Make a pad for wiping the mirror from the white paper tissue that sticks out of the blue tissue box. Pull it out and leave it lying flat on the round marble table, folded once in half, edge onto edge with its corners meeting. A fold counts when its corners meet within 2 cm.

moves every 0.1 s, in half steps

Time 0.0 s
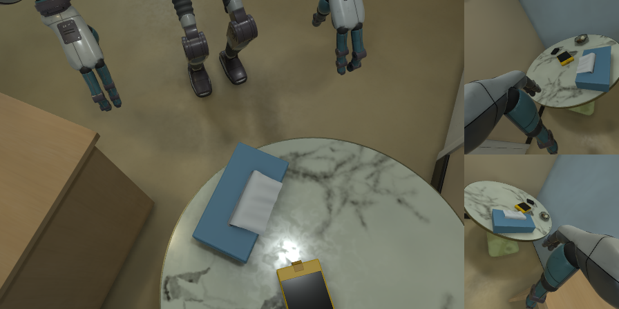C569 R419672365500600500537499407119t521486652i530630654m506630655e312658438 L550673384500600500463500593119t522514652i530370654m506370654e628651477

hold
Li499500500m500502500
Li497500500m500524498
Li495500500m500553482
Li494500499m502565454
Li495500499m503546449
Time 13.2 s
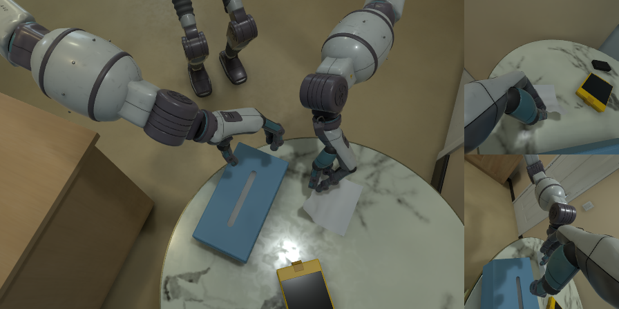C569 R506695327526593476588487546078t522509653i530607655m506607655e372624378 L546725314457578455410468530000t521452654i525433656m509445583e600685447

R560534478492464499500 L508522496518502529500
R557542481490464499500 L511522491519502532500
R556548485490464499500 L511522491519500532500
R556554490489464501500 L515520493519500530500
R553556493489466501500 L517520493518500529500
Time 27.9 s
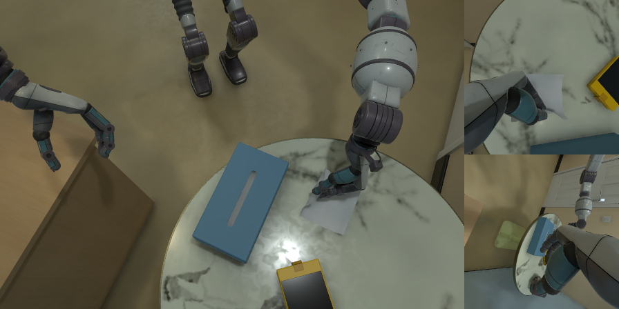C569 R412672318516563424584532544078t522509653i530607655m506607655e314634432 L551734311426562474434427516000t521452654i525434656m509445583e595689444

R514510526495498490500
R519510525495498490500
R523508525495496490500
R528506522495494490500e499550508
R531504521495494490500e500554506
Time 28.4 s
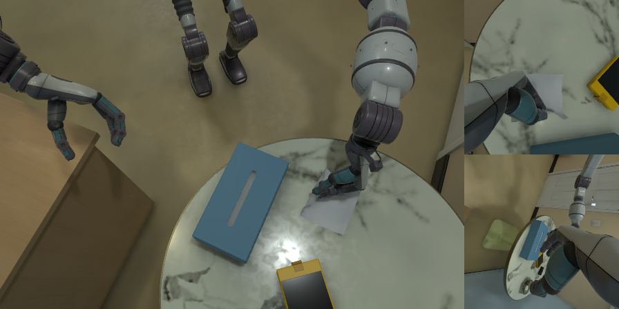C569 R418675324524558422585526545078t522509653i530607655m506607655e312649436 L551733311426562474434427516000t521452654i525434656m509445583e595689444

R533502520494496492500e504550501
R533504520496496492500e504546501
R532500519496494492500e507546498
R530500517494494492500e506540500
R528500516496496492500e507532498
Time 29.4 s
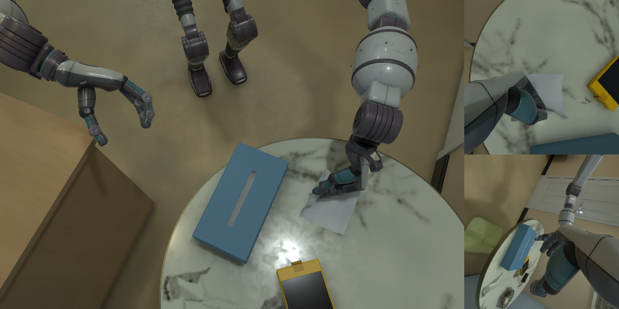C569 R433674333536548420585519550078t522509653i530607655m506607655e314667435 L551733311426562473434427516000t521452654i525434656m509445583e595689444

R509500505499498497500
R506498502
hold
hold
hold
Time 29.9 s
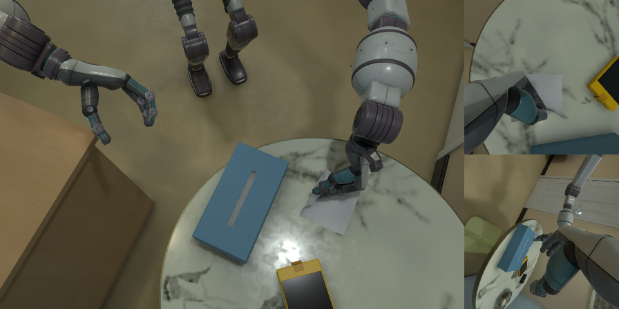C569 R435674333537548420584518550078t522509653i530607655m506607655e315669435 L551734311426562473434427516000t521452654i525434656m509445583e595689444

hold
hold
hold
R502500501
hold
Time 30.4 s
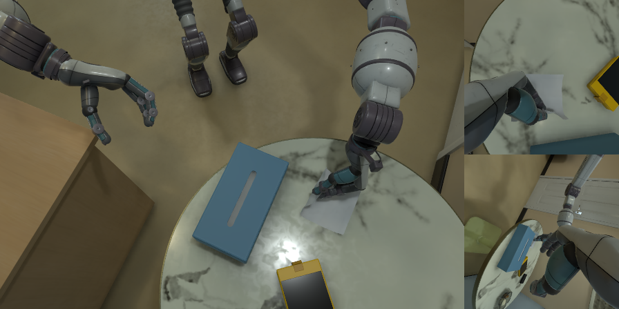C569 R435674333537548420584518550078t522509653i530607655m506607655e315669435 L551734311426562474434427516000t521452654i525434656m509445583e595689444

hold
hold
hold
hold
hold
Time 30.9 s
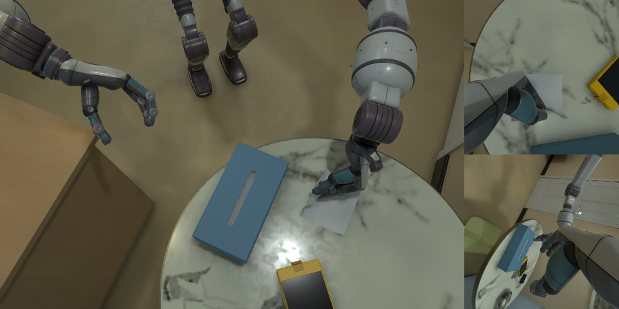C569 R435674333537548420584518550078t522509653i530607655m506607655e315668435 L551734311426562474434427516000t521452654i525434656m509445583e595689444

hold
hold
hold
hold
hold
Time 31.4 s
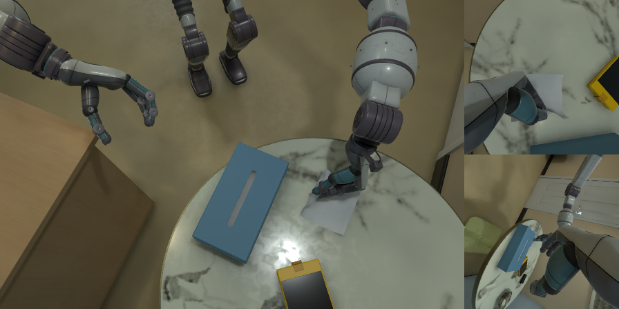C569 R435674333537548420584518550078t522509653i530607655m506607655e315668435 L551734311426562474434427516000t521452654i525434656m509445583e595689444

hold
hold
hold
hold
hold
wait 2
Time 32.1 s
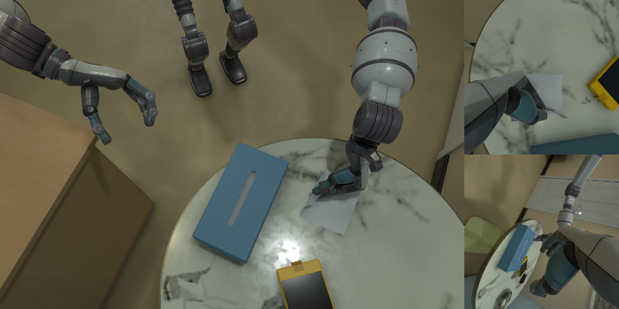C569 R435674333537548420584518550078t522509653i530607655m506607655e315668435 L551734311426562474434427516000t521452654i525434656m509445583e595689444

hold
hold
hold
hold
hold
hold
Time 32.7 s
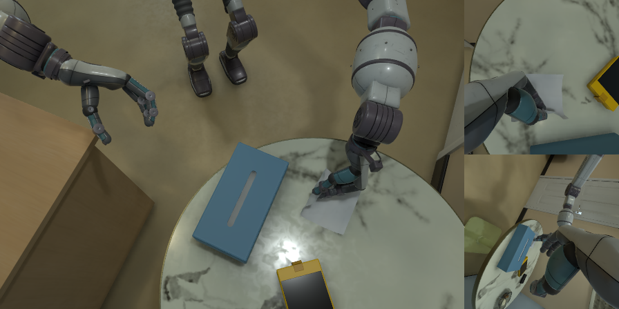C569 R435674333537548420584518550078t522509653i530607655m506607655e315668435 L551734311426562474434427516000t521452654i525434656m509445583e595689444

hold
hold
hold
hold
hold
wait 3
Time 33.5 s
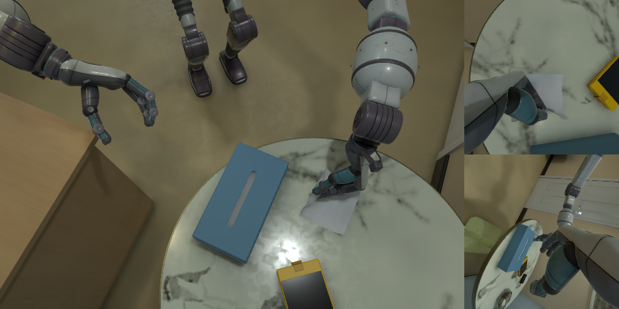C569 R435674333537548420584518550078t522509653i530607655m506607655e315668435 L551734311426562474434427516000t521452654i525434656m509445583e595689444

hold
hold
hold
R513502498502496501500e500464487 L507500498502498501500
R522506497504496501500e498442482 L513500494501498503500
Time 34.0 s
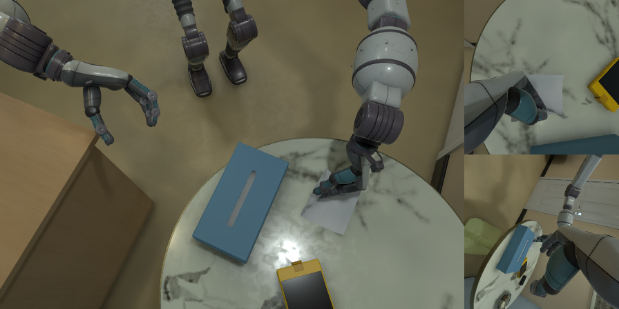C569 R437674333538548421584518552078t522509653i530607655m506607655e315666434 L551733311426561473434427515000t521452654i525434656m509445583e595689444

R523508495505496504500e508476475 L516500491
R529510495507496504500 L517502493501500503500
R539512492509494503500e545572450 L516498491501498503500
R547514491511492504500e563594439 L516500491
R552514490511492506500e567584438 L515500493502498501500
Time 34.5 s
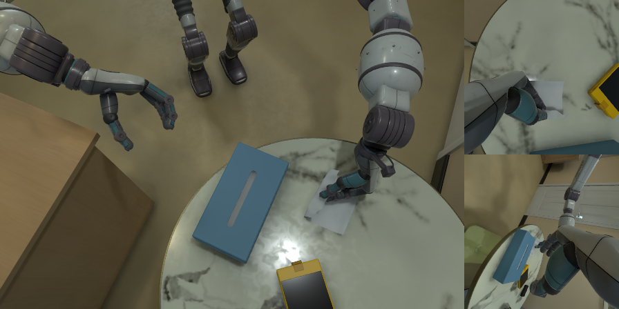C569 R447677332540556428580517558078t522509653i530607655m506607655e323675423 L556733309425560473435425514000t521452654i525434656m509445583e594688442

R559516488513492506500 L520500492501498503500
R574522487516490508500 L525500489501498503500
R588526483520488509500 L528500486501498503500
R597528482522486510500 L529502484502498505500
R601528482523486512500 L530502485502498505500
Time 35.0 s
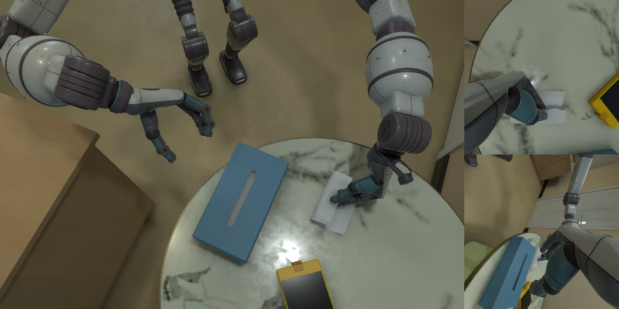C569 R469685328543571444571512569078t522509653i530607655m506607655e348689402 L563734305423558473438423512000t521452654i525434656m509445583e592686440

R601528482523486512500 L530498485501496503500
R601528482522486510500 L530498485501496503500
R601530484522486510500 L530500485503498503500
R601530482521486512500 L526506486504498506500
R601530482521486512500 L521516488506498513500
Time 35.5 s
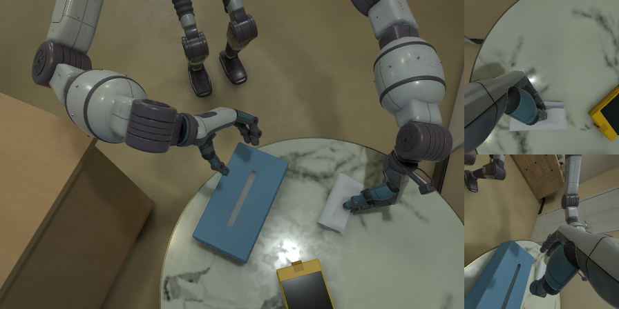C569 R497693324541585467560502580078t522509653i530607655m506607655e381691384 L570734302421554473442419508000t521452654i525434656m509445583e587682435

R599532481520486509500 L515520494507498515500
R597536482518488508500e613484467 L505512498
R594540485515490507500e603484476
R589544488
R584548490499500502500 L500500500
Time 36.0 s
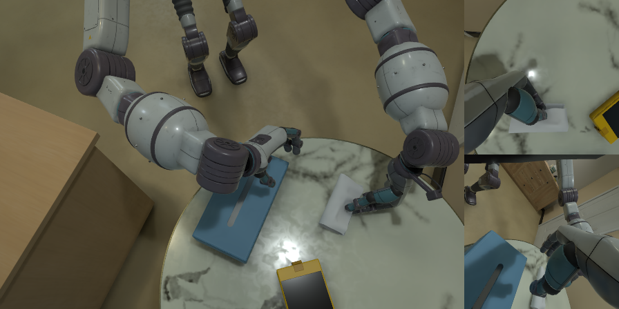C569 R522704320538591483552494585078t522509653i530607655m506607655e412688376 L571736301418551474446416505000t521452654i525434656m509445583e583681431

R578550488
R572550487
R561546487
R549540487
R541536484
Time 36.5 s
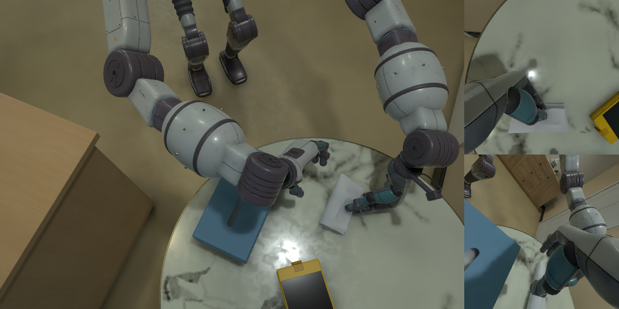C569 R540717317538591482552495585078t522509653i530607655m506607655e430689376 L571736301418551474446416505000t521452654i525434656m509445583e583681431

R540536482
R542536481
R540534482
R533528484
R525522488
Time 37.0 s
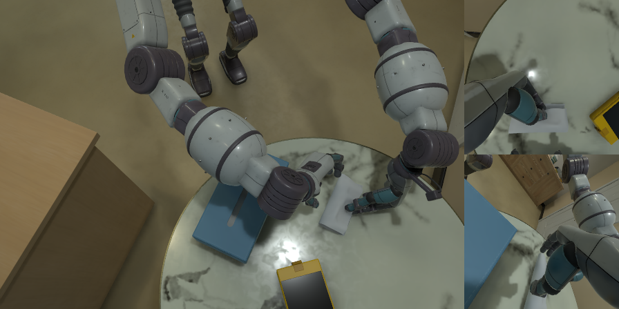C569 R550725312538591482552495585078t522509653i530607655m506607655e444687377 L571736301418551474446416505000t521452654i525434656m509445583e583681431

R513512494
R503504499
hold
hold
hold
hold
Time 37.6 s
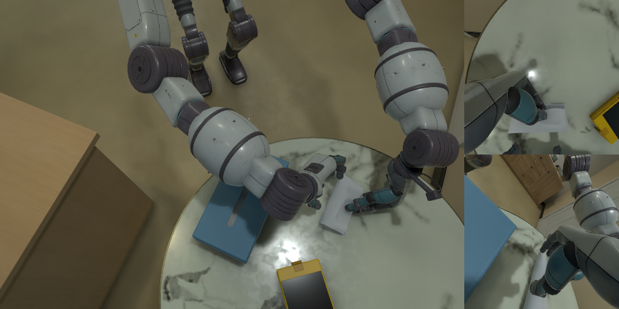C569 R551726312538591481552495585078t522509653i530607655m506607655e446686378 L571736301418551474446416505000t521452654i525434656m509445583e583681431

L500498500
hold
hold
L499500502
hold
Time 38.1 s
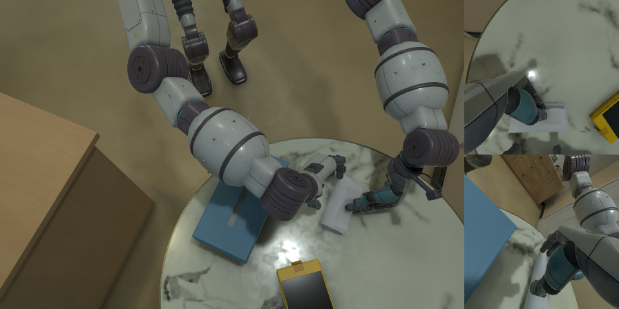C569 R551726312538591481552495585078t522509653i530607655m506607655e446686378 L571736301418551474446416505000t521452654i525434656m509445583e584681432

hold
hold
hold
hold
hold
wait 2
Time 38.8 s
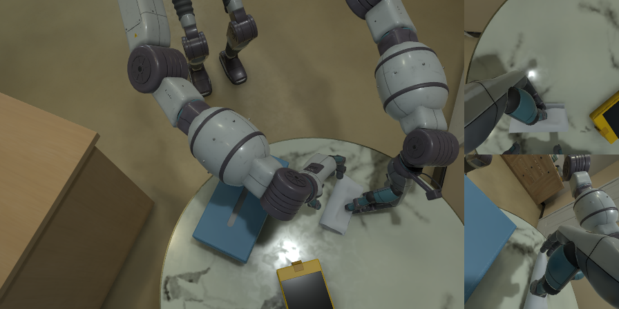C569 R551726312538591481552495585078t522509653i530607655m506607655e446686378 L571736301418551474446416505000t521452654i525434656m509445583e584681432

hold
hold
hold
hold
hold
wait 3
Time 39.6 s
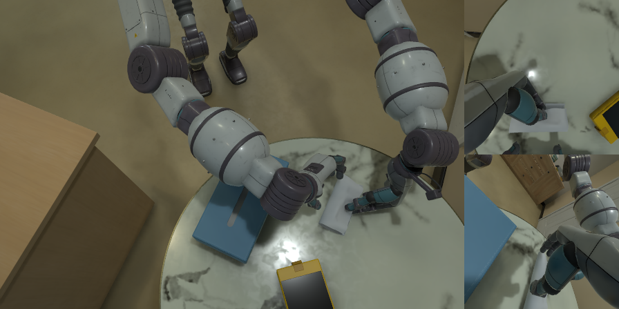C569 R551726312538591481552495585078t522509653i530607655m506607655e446686378 L571736301418551474446416505000t521452654i525434656m509445583e584681432

hold
hold
hold
hold
hold
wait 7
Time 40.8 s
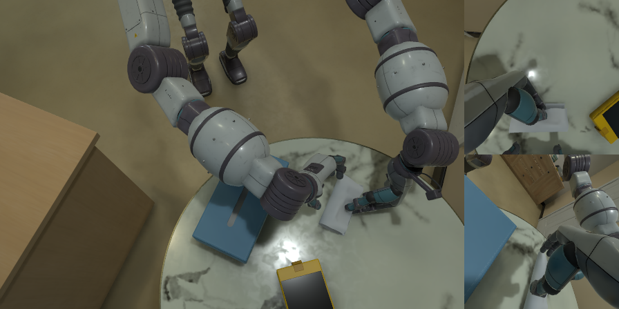C569 R551726312538591481552495585078t522509653i530607655m506607655e446686378 L571736301418551474446416505000t521452654i525434656m509445583e584681432

hold
hold
hold
hold
hold
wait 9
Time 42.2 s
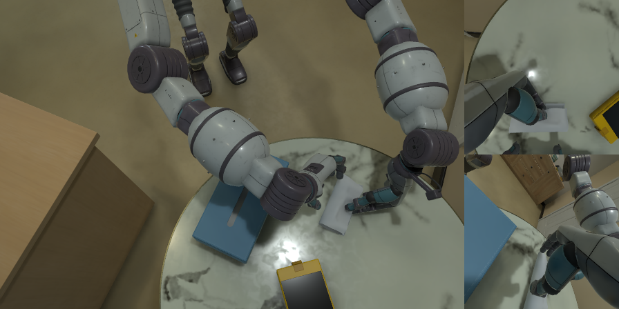C569 R551726312538591481552495585078t522509653i530607655m506607655e446686378 L571736301418551474446416505000t521452654i525434656m509445583e584681432

hold
hold
hold
hold
hold
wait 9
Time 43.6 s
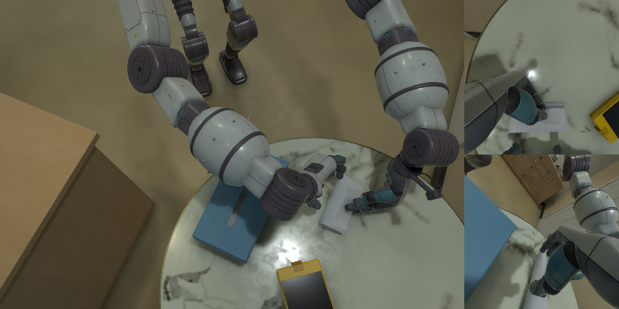C569 R551726312538591481552495585078t522509653i530607655m506607655e446686378 L571736301418551474446416505000t521452654i525434656m509445583e584681432

hold
hold
hold
hold
hold
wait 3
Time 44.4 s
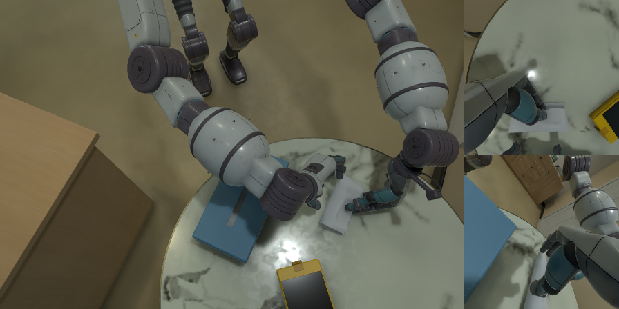C569 R551726312538591481552495585078t522509653i530607655m506607655e446686378 L571736301418551474446416505000t521452654i525434656m509445583e584681432

R515506493
R530514485
R537520483
R533524484502500501500
R522524486
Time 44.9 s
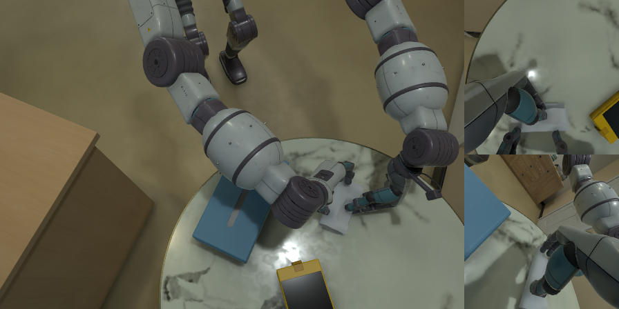C569 R558730308539591483552494585078t522509653i530607655m506607655e459680379 L571736301418551474446416505000t521452654i525434656m509445583e584681432

R513526494
R505528498
R501526498
R500516500
hold
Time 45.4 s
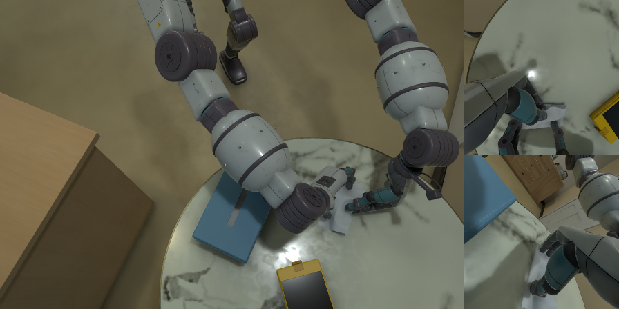C569 R560737307538591483552494585078t522509653i530607655m506607655e464678381 L571736301418551474446416505000t521452654i525434656m509445583e584681432

hold
hold
hold
R500504500
R500508500
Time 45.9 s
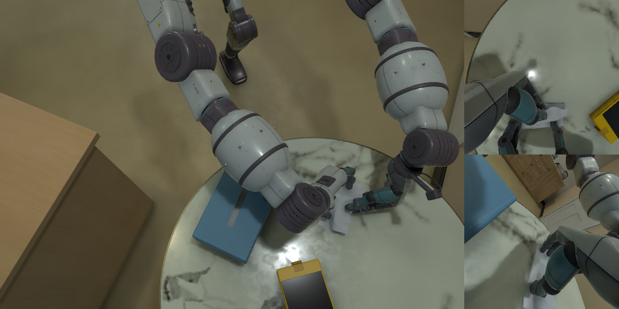C569 R560737307538591482552494585078t521509653i530607655m506607655e464679381 L571736301418551474446416505000t521452654i525434656m509445583e584681432

R500500500
hold
hold
hold
hold
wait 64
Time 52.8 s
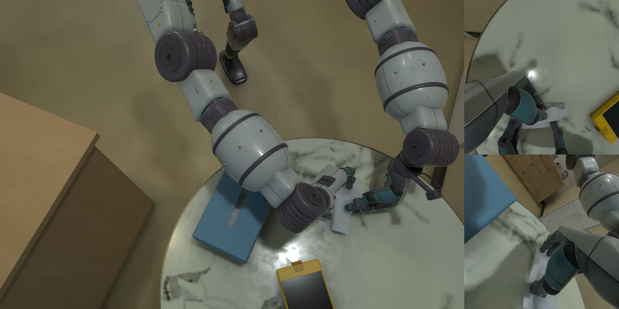C569 R560737307538591482552494585078t521509653i530607655m506607655e464679381 L571736301418551474446416505000t521452654i525434656m509445583e584681432

R500502500 L500498500499500497500t501493498i501506498
L503496499t501499499i500499500m500500504
R500504500 L503494499499500497500t501507499i498489501m500500507
L503494499498500495500t501511499i498486500m500500508
L503496499498500495500t500510500m500500506
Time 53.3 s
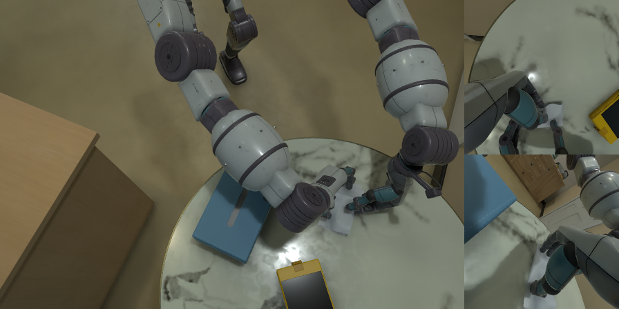C569 R560737307538591482552495585078t521509653i530607655m506607655e464679381 L572735301420553473443418507005t522459653i523423656m509445591e585681432

L507498498497500497500i500497499
L518496498496500494500
L530494498495500490500
L540490501494500487500t500503500i500497500
L539486505494500487500t500507500i499493500
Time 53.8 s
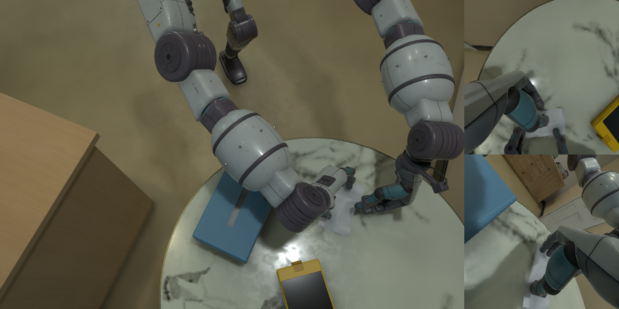C569 R560737307538591482552495585078t521509653i530607655m506607655e464679381 L579733301424559471437423510011t521464653i523420655m509445593e588680435

L535472516493500489500t500510500i499490500
R500498500 L529454527495500490500t500511500i498489499
R497480503 L529436539495500490500t500508500
R492456504 L529424546495500490500t500505500e564480554
R486440504 L529420550495500490500i500498500e562474553
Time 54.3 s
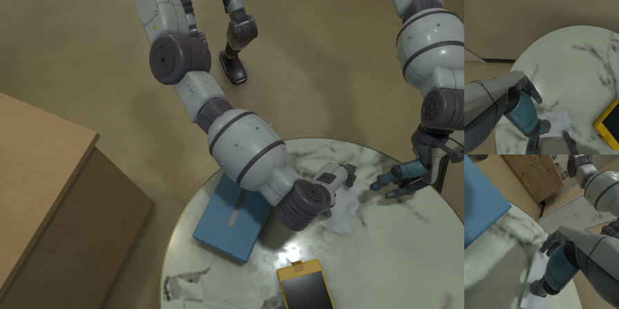C569 R559731308538591482552495585078t521509653i530607655m506607655e461680380 L588717310431565467429431514030t521477653i522408654m509445593e602678446

R481432506 L528420550495502490500e553474550
R466430512 L526430543494502492500
R452430516 L520440534496502492500
R437430517 L512458525498502495500
R433426517 L509470516499500497500
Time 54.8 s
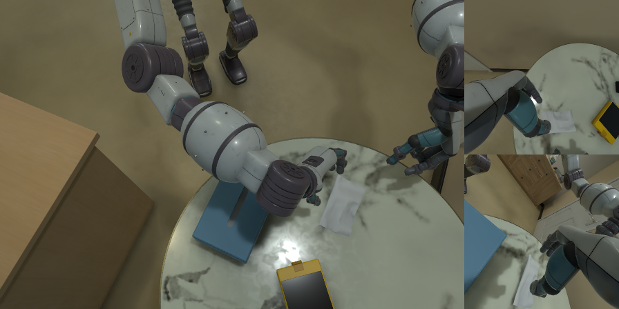C569 R546711312538591481553495585078t521509653i530607655m506607655e443683376 L593702320436568464424438517030t521477653i522407654m509445593e613673457

R432428519e424500487 L506488508
R437434519
R451450513 L500502500
R468468508
R486486504 L502500501
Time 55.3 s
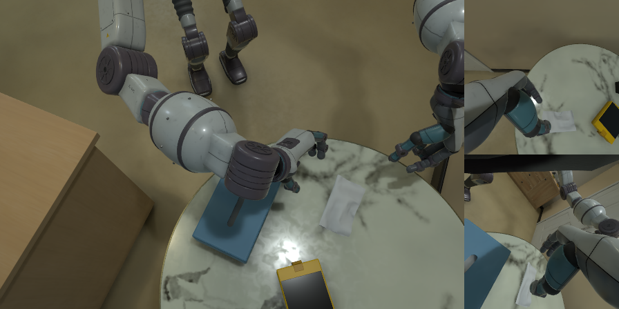C569 R533697316538591482552495585078t521509653i530607655m506607655e428683373 L594701320436568464424438517030t521477653i522407654m509445593e613673457

R496496501
L500500500
R500500500500500500500
hold
hold
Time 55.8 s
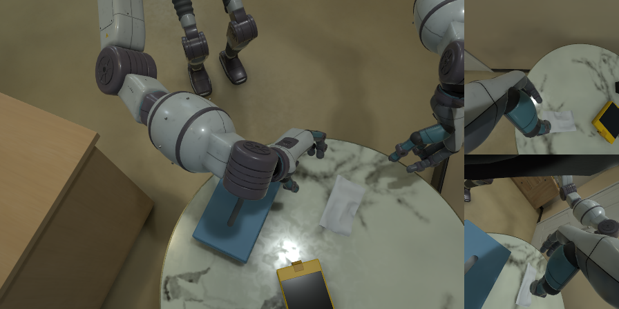C569 R533697316538591482552495585078t521509653i530607655m506607655e427683373 L594701320436568464424438517030t521477653i522407654m509445593e613673458

hold
hold
hold
hold
hold
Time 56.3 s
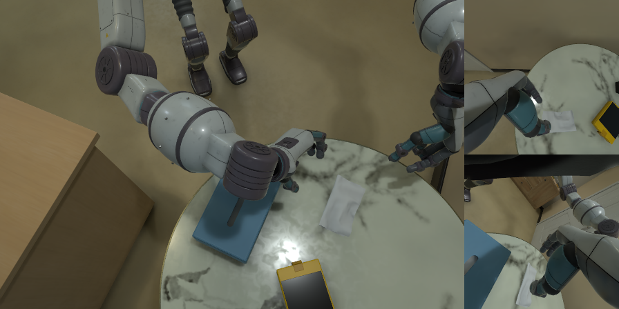C569 R533697316538591482552495585078t521509653i530607655m506607655e427683373 L594701320436568464424438517030t521477653i522407654m509445593e613673458

done
